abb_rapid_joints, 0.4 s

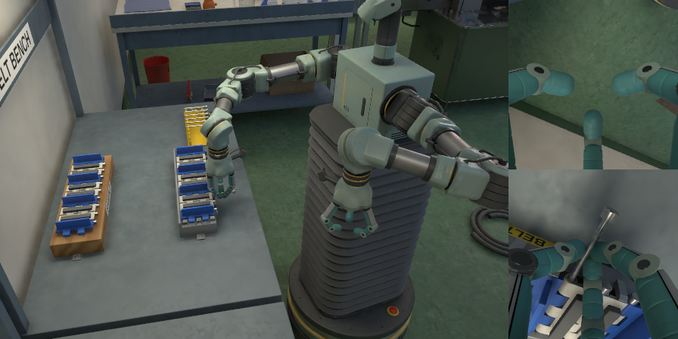R joints 87 7 -92 69 -124 104 131, 561 6 52, -1 1 -100, 20 98 1, 3, tips 0 -17 147, 7 1 147, -5 2 148. L joints 123 79 -108 119 -121 124 -129, 360 419 192, 0 0 -100, -58 -81 -1, 36, tips 0 26 132, 23 -13 132, -22 -13 132. Torso joints 368. Base. Camera 847 1094 942, -28 -77 -58, -94 35 -1
T_ROB_R: MoveAbsJ [86.6,6.8,-92.2,69.3,-124.3,104.0,131.4], vmax, fine, tool0;
T_ROB_R: g_MoveTo 3.1;
T_ROB_R: Set_thumb [0.0,-16.8,146.5];
T_ROB_R: Set_index [6.7,1.4,147.3];
T_ROB_R: Set_middle [-4.7,2.0,147.7];
T_ROB_L: MoveAbsJ [123.0,78.9,-107.9,119.1,-121.2,123.8,-128.6], vmax, fine, tool0;
T_ROB_L: g_MoveTo 35.9;
T_ROB_L: Set_thumb [0.0,25.9,132.2];
T_ROB_L: Set_index [22.5,-13.0,132.2];
T_ROB_L: Set_middle [-22.3,-13.2,132.4];
Set_torso [367.6];
Set_base [0.0,0.0,0.0];

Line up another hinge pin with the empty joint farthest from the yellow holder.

T_ROB_R: MoveAbsJ [86.5,6.8,-92.2,69.1,-124.3,103.9,131.3], vmax, fine, tool0;
T_ROB_R: g_MoveTo 7.7;
T_ROB_R: Set_thumb [0.0,-20.4,145.9];
T_ROB_R: Set_index [7.2,4.6,147.5];
T_ROB_R: Set_middle [-4.7,5.0,147.7];
T_ROB_L: MoveAbsJ [123.0,78.9,-107.9,119.0,-121.1,123.8,-128.6], vmax, fine, tool0;
T_ROB_L: g_MoveTo 35.8;
T_ROB_L: Set_thumb [0.0,26.6,132.2];
T_ROB_L: Set_index [22.8,-13.1,132.3];
T_ROB_L: Set_middle [-21.9,-13.5,132.6];
Set_base [0.1,-0.1,0.0];
